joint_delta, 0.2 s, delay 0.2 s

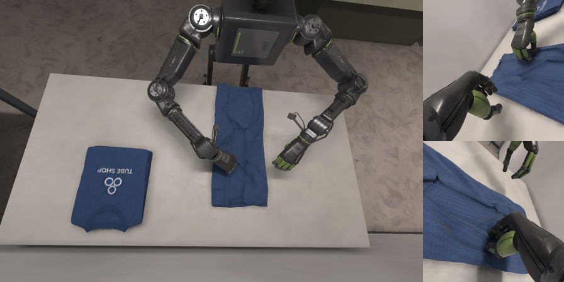R joints 60 32 -67 80 87 -60 -38, 534 -80 818, 1 2 -100, 27 96 2, 12, tips 15 32 125, 21 58 126, 4 59 126, -13 59 122, -28 61 109. L joints 63 52 -67 105 65 -47 12, 537 145 905, 16 -13 -98, -75 63 -21, 30, tips 15 -24 125, 21 -69 125, 4 -70 125, -12 -70 122, -27 -72 109. Torso joints 385. Base. Camera 728 -237 1740, -31 9 -95, 0 100 10

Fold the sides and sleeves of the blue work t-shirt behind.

R494506504503504505492488t500508500i500490499m500490500r500491500l501490500 L500500500500500500500499t500500500i500501500m500500500r500500500l500500500 B500500500
